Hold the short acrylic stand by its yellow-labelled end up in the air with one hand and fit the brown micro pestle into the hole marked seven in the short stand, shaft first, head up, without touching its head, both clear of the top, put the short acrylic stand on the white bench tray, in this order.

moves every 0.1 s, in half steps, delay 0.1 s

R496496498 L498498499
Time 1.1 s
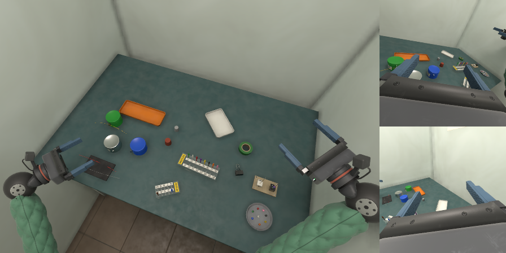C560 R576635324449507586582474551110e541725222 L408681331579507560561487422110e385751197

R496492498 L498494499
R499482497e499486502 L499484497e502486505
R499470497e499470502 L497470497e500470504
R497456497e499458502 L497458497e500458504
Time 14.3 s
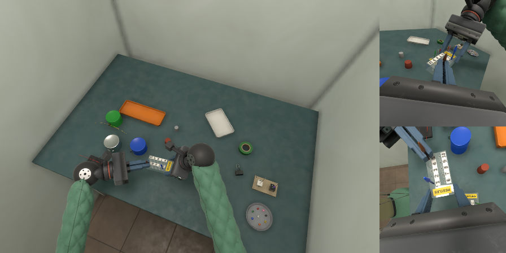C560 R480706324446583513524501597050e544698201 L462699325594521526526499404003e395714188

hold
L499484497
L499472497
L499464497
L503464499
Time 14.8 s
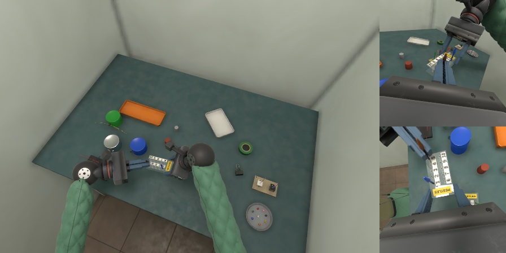C560 R480706324446583513524501597050e544698201 L462697325594521526527499404003e395714189

L518472504
L533486509
L546492510
L548496511
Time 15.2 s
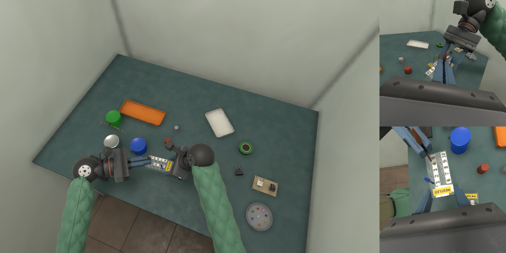C560 R480706324446583513524501597050e544698201 L466692326594521526526499404003e397714191

L534502507
L523506504
hold
hold
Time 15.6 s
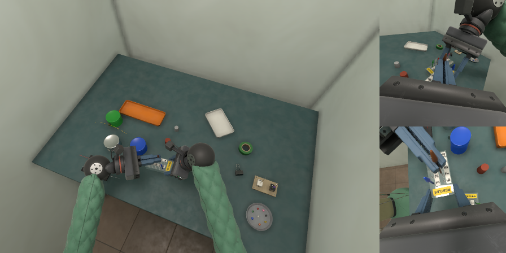C560 R480706324446583513524501597050e544698201 L474693328594521526526499404003e401713193

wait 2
L498498499
hold
L498500499
L496500498
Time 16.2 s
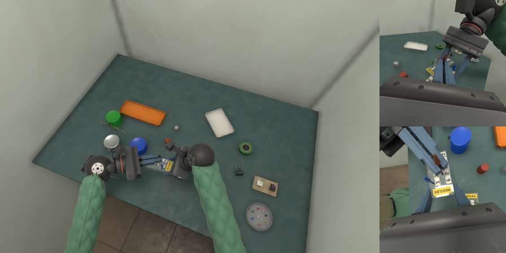C560 R480706324446583513524501597050e544698201 L474693328594521526526499404003e402713193

L496500498
L498502499
L499504497
L499506497
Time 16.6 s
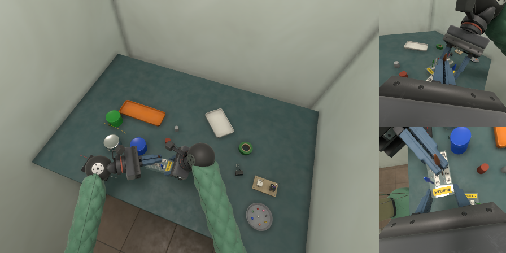C560 R480706324446583513524501597050e544698201 L474693328594521526526499404003e402713193

hold
hold
hold
L496502498
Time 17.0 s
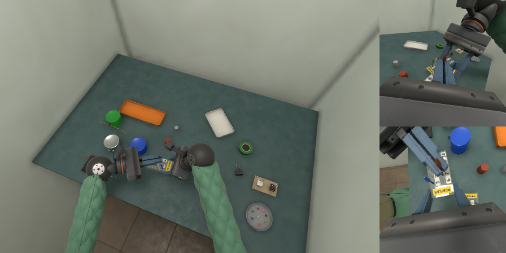C560 R480706324446583513524501597050e544698201 L474695328594521526527499404003e402713193

L496508498
L498512499
L498512499
L498512499
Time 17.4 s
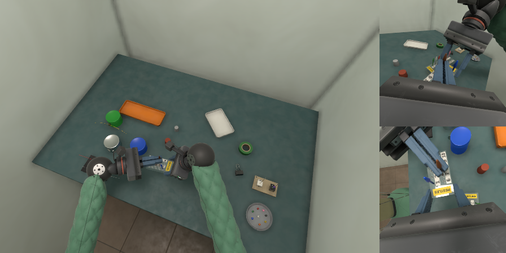C560 R480706324446583513524501597050e544698201 L474696328594521526526499404003e401713192

L497510497502500501511
hold
hold
hold
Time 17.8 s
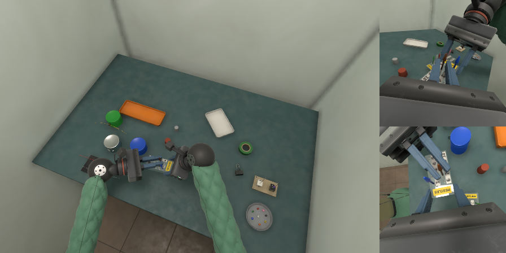C560 R480706324446583513524501597050e544698201 L474699328594521526526500404014e401713192

hold
L498498499
hold
hold
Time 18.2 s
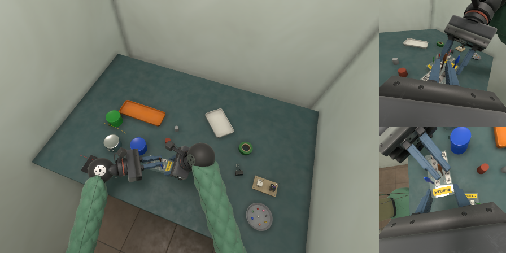C560 R480706324446583513524501597050e544698201 L474699328594521526526500404014e401713192

hold
L481492494
L462488487
L437484480e475504491
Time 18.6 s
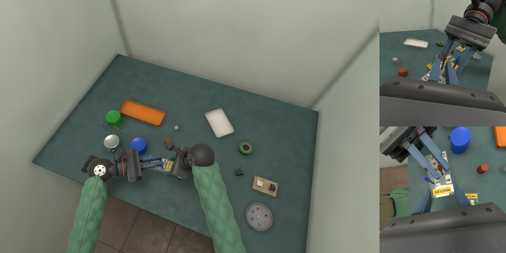C560 R480706324446583513524501597050e544698201 L473699328594521526526500404014e400713192

L419482476
L416486477499500508500
R500496500502502501500 L427496478494500519500
R512496512502508501500 L444506483491500529500
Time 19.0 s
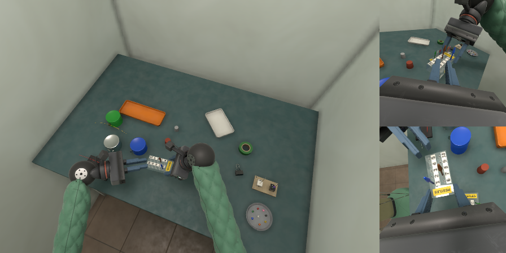C560 R480706324446583513524501597050e544698201 L458696324594523526527500404014e392715188

R529496528500514500500 L462512487491500533500
R552496550500522500500 L466514489491500535500
R568496564500530500500e507484527 L468514488491500535500
R577494572502534501500e508482532 L467514490491500535500
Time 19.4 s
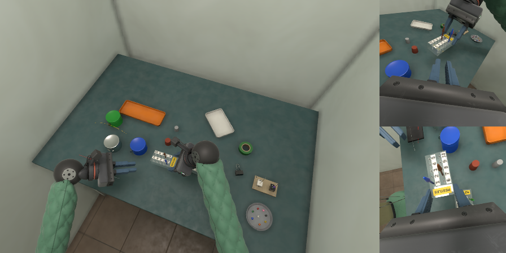C560 R486706330447583518534500594050e544697203 L449699321586546524527500404014e381714190

R582492577502536501500e504480535 L468514488491500535500
R584494577502536501500 L464514488491500535500
R582492577503536499500 L465512486491500533500
R580494576501538498500 L466512489490500531500
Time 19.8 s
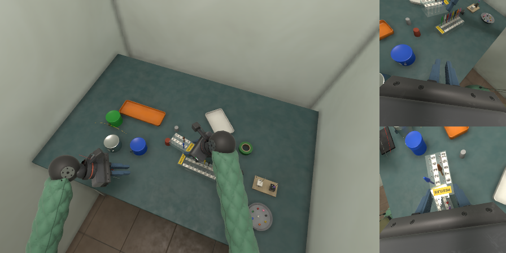C560 R503706346453583531556501583050e546694208 L441702319571567520527501404014e371713195

R582494577501538498500 L469510490491500529500
R584492577503538499500 L477508492494500524500
R586492576503538499500e500466553 L484504493494500517500
R586492576502538501500e501462555
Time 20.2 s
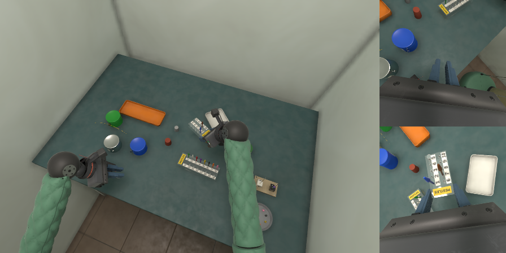C560 R520706362463583542576501565050e545690216 L435705317556581516527501404014e364711200

R585496574502536501500
R572514563501532498500
R558532551501526498500
R536554532503516499500
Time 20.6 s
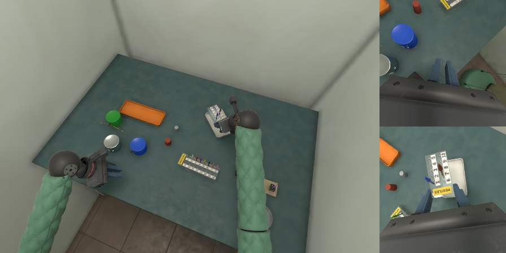C560 R537707378475583550590501544050e545683225 L434705317553584515527500404014e364711201

R516566514503508499500
R504558502
R501538498e495492511
R500518496e499492513
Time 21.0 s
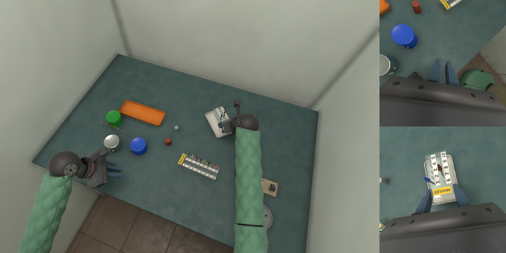C560 R542720383479583552593500537050e542683227 L434705317553584515527500404014e364711201

R499504497 L499498497
hold
hold
hold
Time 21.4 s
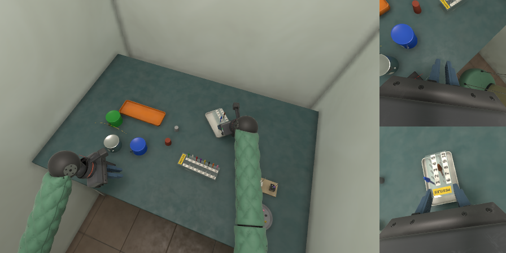C560 R542723382479583552593500537050e543683227 L434705317553584515527500404014e364711201

hold
hold
R499494497
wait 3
R496510498500498500500
R495524498
R495526498
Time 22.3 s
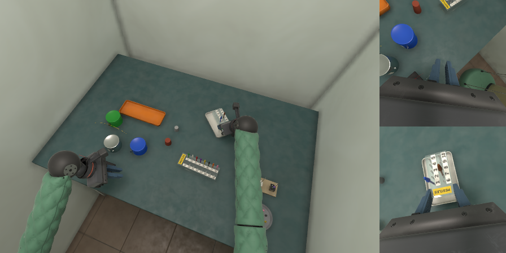C560 R542724383479583552593500537050e542683227 L434705317553584515527500404014e364711201

R498518499
R498514499
R499512497500500500510
R499508497
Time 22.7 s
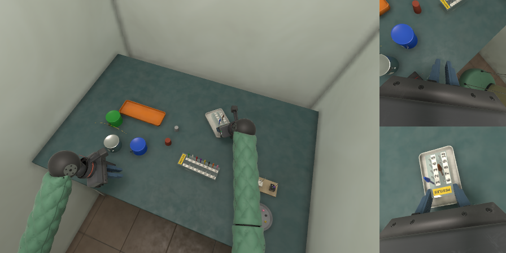C560 R541729383479583552593500538050e541683227 L434705317553584515527500404014e364711201

hold
hold
R499496497
hold
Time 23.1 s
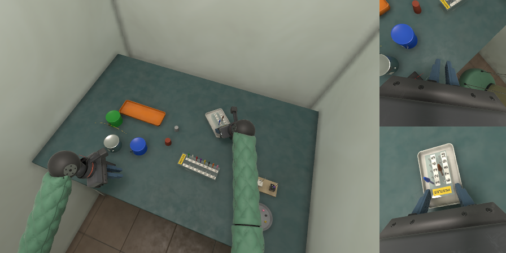C560 R541730383479583552593500538060e541683227 L434705317553584515527500404014e364711201

hold
R502482490
R506468481500500500530
R511454472
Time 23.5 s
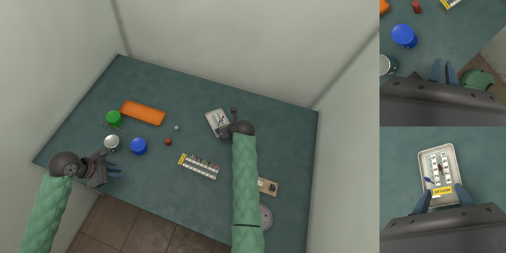C560 R541730382479583552593500538060e541684227 L434705317553584515527500404014e364711201

R512446468e523500488
R516434465
R515426463
R514422465
